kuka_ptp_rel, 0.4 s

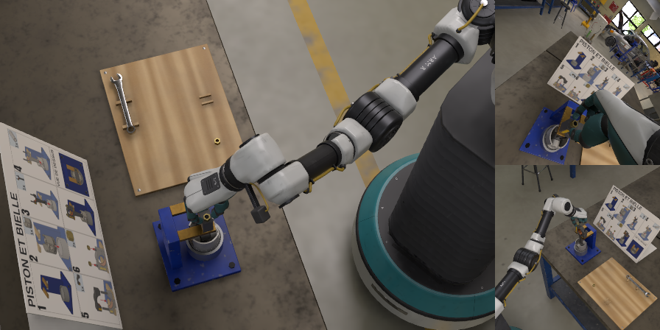R joints 81 3 42 -18 -86 29, 729 -324 231, 0 0 -100, 81 -59 0, 9, tips 12 29 125, 19 61 126, 7 45 70, -10 40 63, -22 40 57. Torso joints 271. Base. Camera 1172 132 1751, -34 -28 -90, -67 74 3

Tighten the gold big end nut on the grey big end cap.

GRIP(0.0)
SET_thumb({thumb_x 0.6, thumb_y 10.7, thumb_z -0.8})
SET_index({index_x 0.8, index_y -9.9, index_z -1.8})
